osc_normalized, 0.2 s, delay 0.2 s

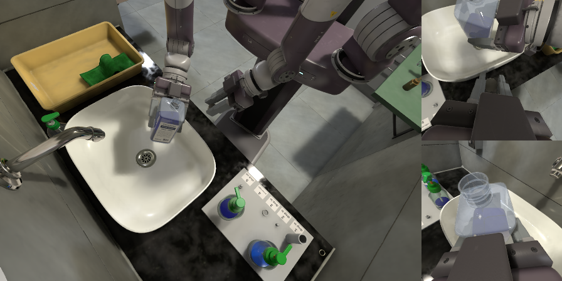R 501 -129 970, 78 41 -47, 58 -75 32, 67. L 368 -69 976, 47 -49 -73, -73 -69 -2, 28. Base. Camera 679 83 1476, -40 -16 -90, -59 79 13

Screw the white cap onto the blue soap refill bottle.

[0.000, 0.000, 0.000, 0.000, 0.000, 0.000, -0.30, 0.147, -0.027, 0.254, -0.051, -0.069, -0.012, 0.62, 0.000, 0.000, 0.000]
